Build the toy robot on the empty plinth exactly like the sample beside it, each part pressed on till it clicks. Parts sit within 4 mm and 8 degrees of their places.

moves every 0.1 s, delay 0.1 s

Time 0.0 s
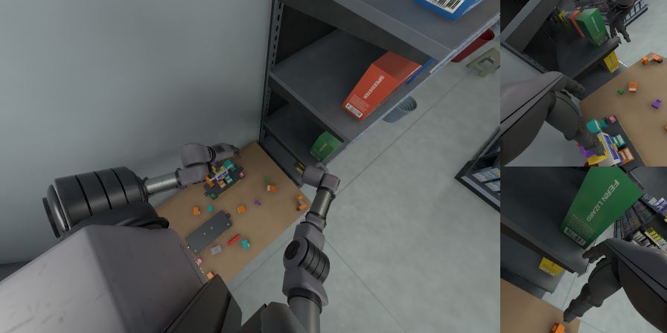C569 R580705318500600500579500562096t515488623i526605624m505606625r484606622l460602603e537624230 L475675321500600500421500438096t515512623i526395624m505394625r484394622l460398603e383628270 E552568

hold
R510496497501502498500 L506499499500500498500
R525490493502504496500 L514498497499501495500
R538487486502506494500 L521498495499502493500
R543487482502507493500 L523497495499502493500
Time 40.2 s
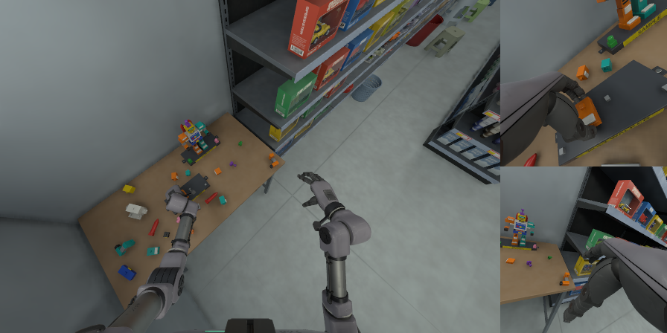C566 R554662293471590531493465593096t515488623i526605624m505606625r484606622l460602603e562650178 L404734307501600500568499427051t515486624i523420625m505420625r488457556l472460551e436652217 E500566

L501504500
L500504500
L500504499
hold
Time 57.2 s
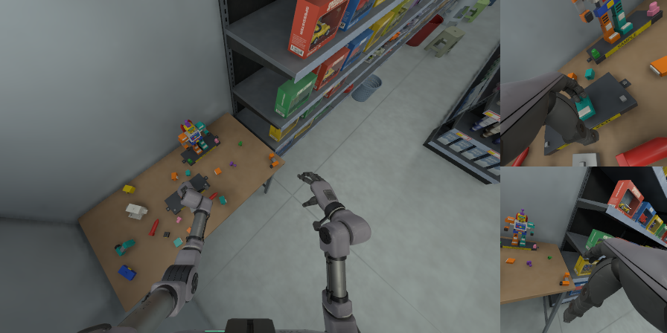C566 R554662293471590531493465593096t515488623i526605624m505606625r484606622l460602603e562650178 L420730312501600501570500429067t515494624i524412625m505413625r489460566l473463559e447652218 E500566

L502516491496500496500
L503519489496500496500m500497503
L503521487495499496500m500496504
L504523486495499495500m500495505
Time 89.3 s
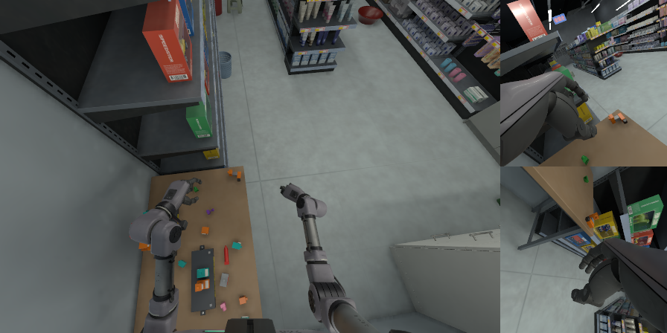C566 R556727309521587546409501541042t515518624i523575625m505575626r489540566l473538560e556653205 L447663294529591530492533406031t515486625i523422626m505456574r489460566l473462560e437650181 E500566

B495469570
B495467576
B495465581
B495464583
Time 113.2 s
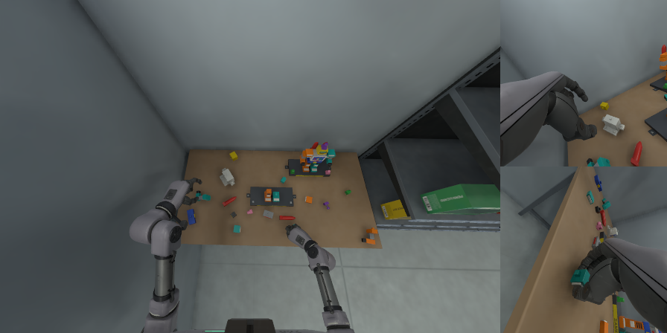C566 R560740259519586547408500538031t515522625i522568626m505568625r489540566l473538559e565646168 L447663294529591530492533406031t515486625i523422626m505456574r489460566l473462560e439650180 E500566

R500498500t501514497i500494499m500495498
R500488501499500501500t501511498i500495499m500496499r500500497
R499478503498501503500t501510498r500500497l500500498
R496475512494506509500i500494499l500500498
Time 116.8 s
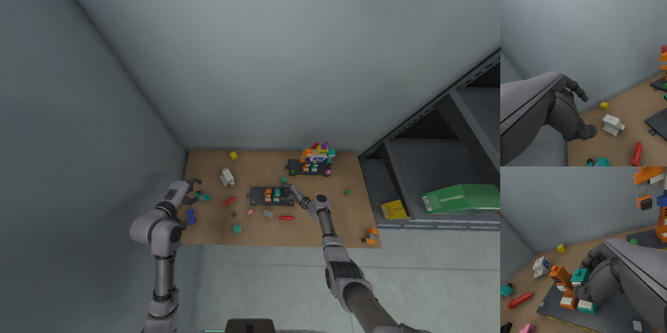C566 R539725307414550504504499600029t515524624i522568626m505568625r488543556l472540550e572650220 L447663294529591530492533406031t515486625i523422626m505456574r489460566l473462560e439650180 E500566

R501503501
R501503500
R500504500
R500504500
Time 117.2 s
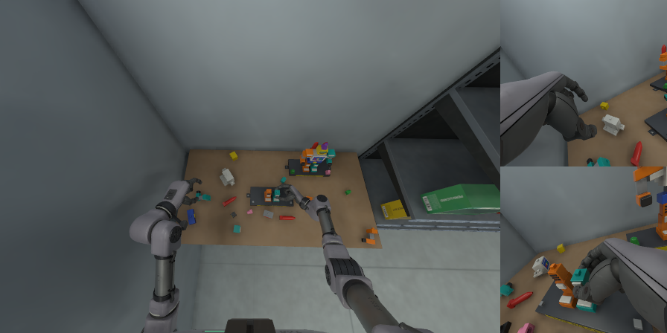C566 R539726307413549504504498600029t515524624i522568626m505568625r488543556l472540550e572649223 L447663294529591530492533406031t515486625i523422626m505456574r489460566l473462560e439650180 E500566

R500503500
R500502500
hold
hold
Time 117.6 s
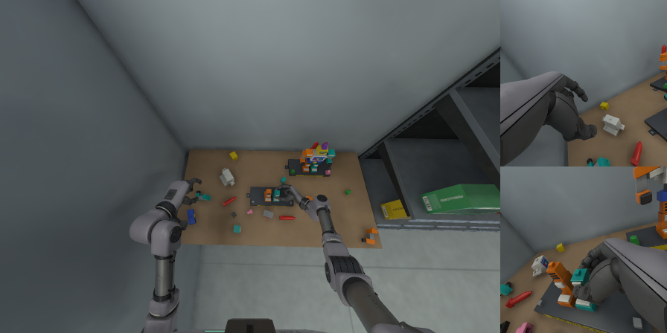C566 R539727307413549504504498600029t515524624i522568626m505568625r488543556l472540550e572649224 L447663294529591530492533406031t515486625i523422626m505456574r489460566l473462560e439650180 E500566

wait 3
Rt501505499i500497499m500498499
Rt500501500i500499500m500499500
Rt500499500i500501500m500501500
hold
Rt500499500i500501500m500501500
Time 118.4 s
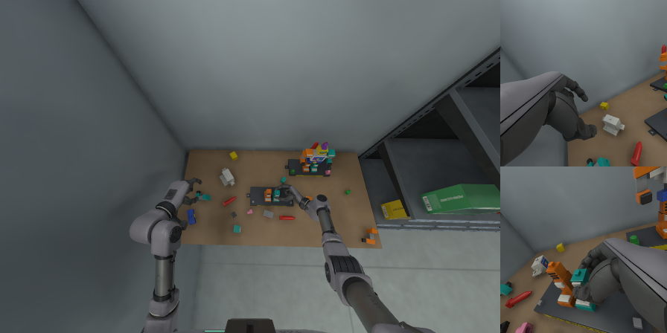C566 R539727307413549504504498600032t515523624i522569626m505569625r488543556l472540550e572649224 L447663294529591530492533406031t515486625i523422626m505456574r489460566l473462560e439650180 E500566

Rt500499500i500501500m500502500
Rt500496500i500504500m500504500
Ri500504500m500504500
Rt500498500i500504500r500498504l500499504
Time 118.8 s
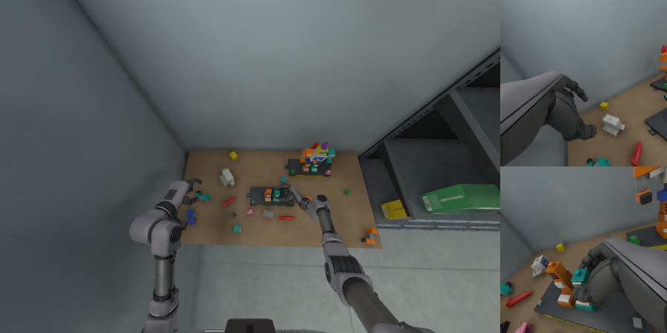C566 R539727307413549504504498600037t515520624i523572626m505572625r488543556l472540550e572649224 L447663294529591530492533406031t515486625i523422626m505456574r489460566l473462560e439650180 E500566

Rr500499505l500499505
R500494500t500498500i500502500m500502500r500499505l500499504
R500482500500500499500i500502500m500503500r500499505l500499504
R498475494500500494500r500499505l500499504
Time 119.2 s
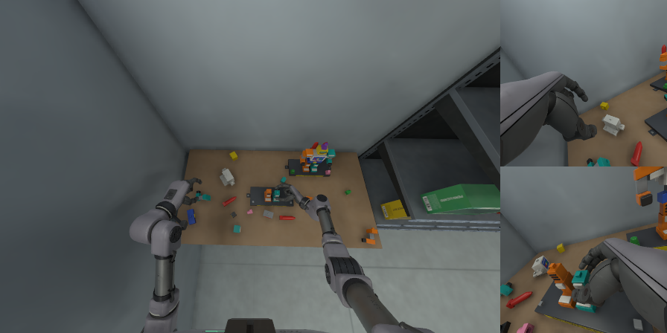C566 R539724307413550504504498600043t514518624i523576626m505576625r488542562l473539556e572650220 L447663294529591530492533406031t515486625i523422626m505456574r489460566l473462560e439650180 E500566

R495474486499500487500r500499504l500499504
R493479482499500483500r500499502l500499502
R493485484500501483500r500499501
R496493490500501488500
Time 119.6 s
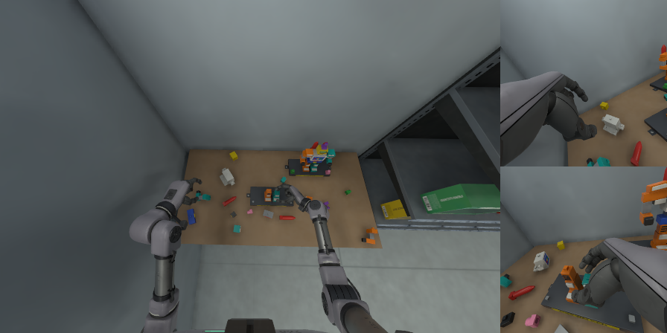C566 R538717302424565503503499600044t514517624i523576626m505577625r489540566l473538559e567653205 L447663294529591529492533406031t515486625i523422626m505456574r489460566l473462560e439650180 E500566

hold
hold
hold
R500500500
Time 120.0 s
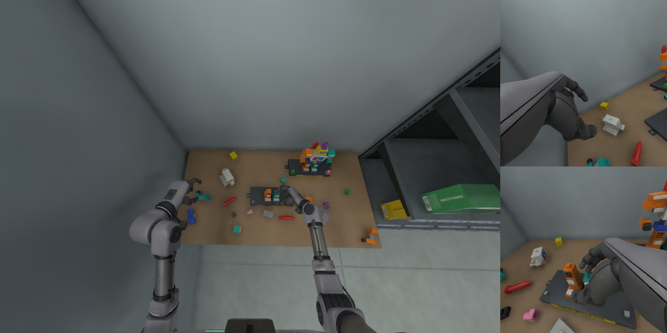C566 R537716300429570504504499600044t514517624i523576626m505577625r489540566l473538559e562653199 L447663294529591530492533406031t515486625i523422626m505456574r489460566l473462560e439650180 E500566

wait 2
R500504500
R500508500
R500509500
R500508499499499500500
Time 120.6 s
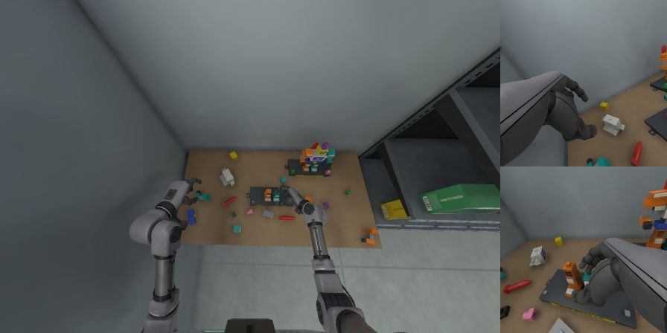C566 R537718300429570504504499600044t514517624i523576626m505577625r489540566l473538559e562653200 L447663294529591530492533406031t515486625i523422626m505456574r489460566l473462560e439650180 E500566

R500509497498499500500
R500512494497500499500
R500514492496500499500m500503502
R500517490495500499500m500503503
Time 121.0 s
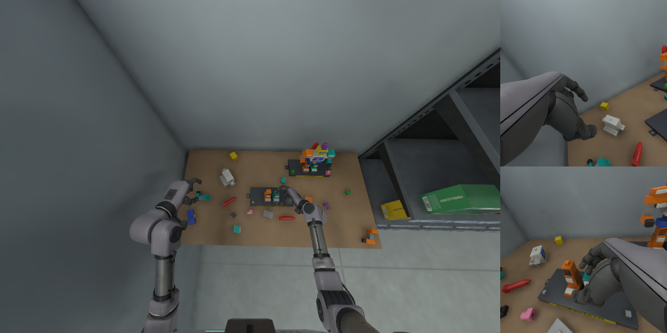C566 R537719301429570503504499600043t514517624i523576626m505575623r489540566l473538559e563653201 L447663294529591530492533406031t515486625i523422626m505456574r489460566l473462560e439650180 E500566

R501519488494499499500m500504504
R501521487493499499500m500505504
R501521486m500507505
Rm500508506
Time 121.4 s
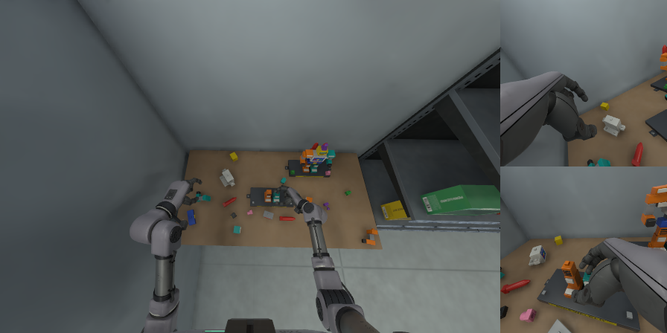C566 R537719301429570502503500600042t514517624i523576626m505573622r489540566l473538559e562653202 L447663294529591530492533406031t515486625i523422626m505456574r489460566l473462560e439650179 E500566

R501515487495500499500m500510507
R502509490497500499500m500510507
R501503493499500500500m500511507
R500498497500500500500m500510505
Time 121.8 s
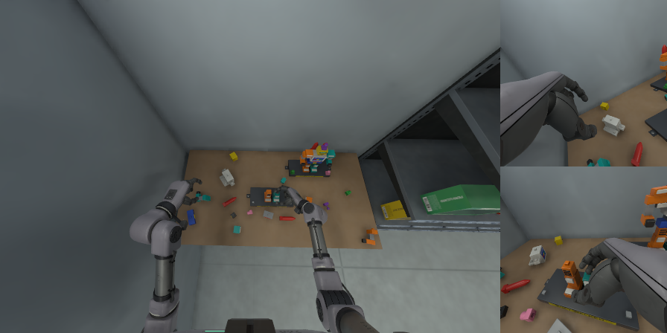C566 R537719300429570504503498600044t514517624i523576626m505576625r489540566l473538559e563653200 L447663294529591530492533406031t515486625i523422626m505456574r489460566l473462560e439650180 E500566

R499494499
R498492501
R500493501m500497498
Rm500493497
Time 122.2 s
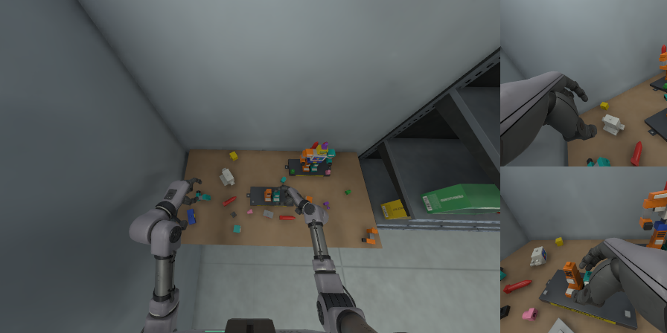C566 R537716300429570504503498600048t514517624i523576626m505584629r489540566l473538559e563653199 L447663294529591530492533406031t515486625i523422626m505456574r489460566l473462560e439650180 E500566

Rm500494497
hold
Rm500499499
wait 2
R510493488489503502500t501502500i500498500m500499500
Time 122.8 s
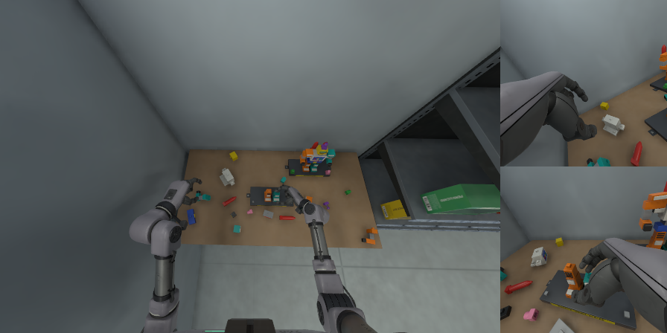C566 R537716300429570503503499600045t514517624i523576626m505577625r489540566l473538559e563653199 L447663294529591530492533406031t515486625i523422626m505456574r489460566l473462560e439650180 E500566

R520485476478507504500t501508499i500495499m500496499r500500499l500500499
R527481470474510503500t501503500i500498500m500498500r500501500l500500501
R527481471474512502500t500499500i500501500r500500501l500500501
R526481473474514500500r500500501
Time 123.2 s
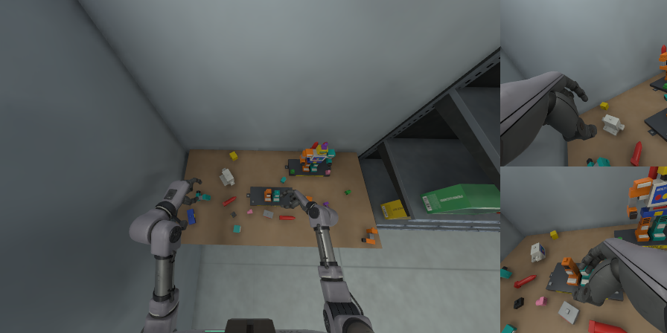C566 R545710290426567492513527595037t515522624i523573625m505575625r489540566l473538560e569652191 L447663294529591529492533406031t515486625i523422626m505456574r489460566l473462560e439650180 E500566

R527481474475516498500
R527481476477518496500
R524483479481517496500
R515489488488511497500
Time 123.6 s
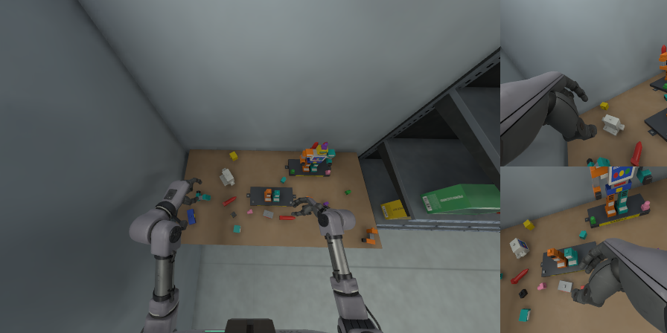C566 R555702281425565487533553578041t515519624i523575626m505575625r489540566l473538560e575650186 L447663294529591529492533406031t515486625i523422626m505456574r489460566l473462560e439650180 E500566

hold
R500499500
hold
B499500501
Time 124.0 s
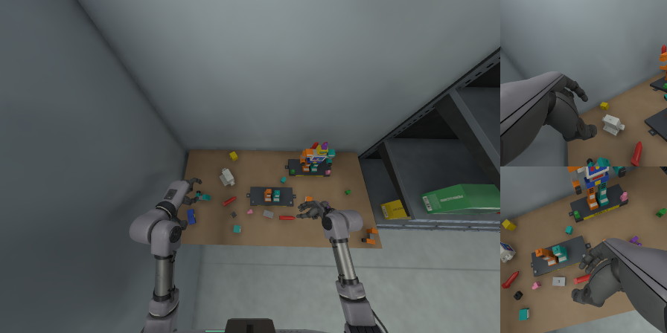C566 R559699278426566488541560568041t515519624i523575626m505575625r489540566l473538560e578649184 L447663294529591530492533406031t515486625i523422626m505456574r489460566l473462560e439650180 E500566

B500499505
B501497513
B502495523
B502492533
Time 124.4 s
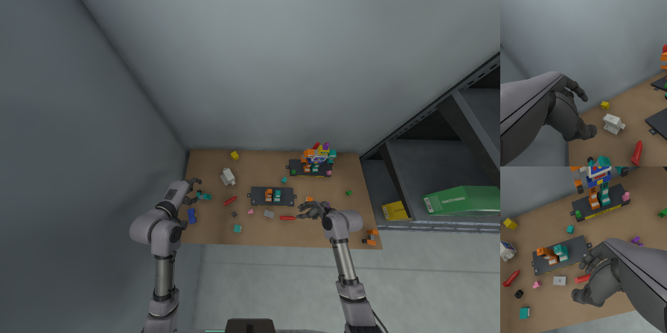C566 R559699278426566488541560569041t515519624i523575626m505575625r489540566l473538560e578648185 L447663294529591530492533406031t515486625i523422626m505456574r489460566l473462560e440650179 E500566

B502490543
B503488552
B504487558
B504486565
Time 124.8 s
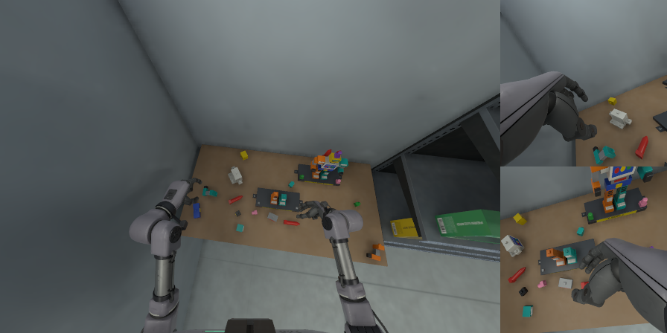C566 R559700277426566487541560569041t515519624i523575626m505575625r489540566l473538560e578649186 L447663294529591530492533406031t515486625i523422626m505456574r489460566l473462560e440650179 E500566

B505485572
B505483576
B506482579
B506482582
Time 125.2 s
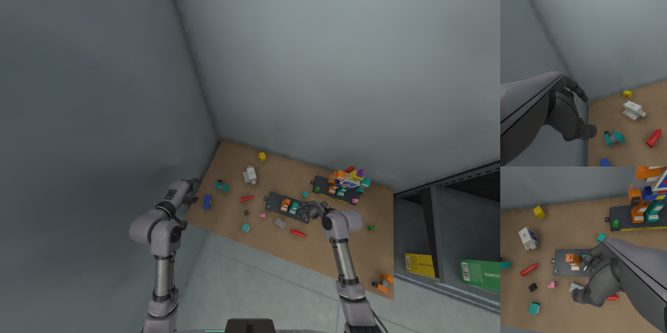C566 R559700278426566487541560569041t515519624i523575626m505575625r489540566l473538560e579649186 L447663294529591530492533406031t515486625i523422626m505456574r489460566l473462560e440650178 E500566

B506482585
B506481587
B506482582
B506482582
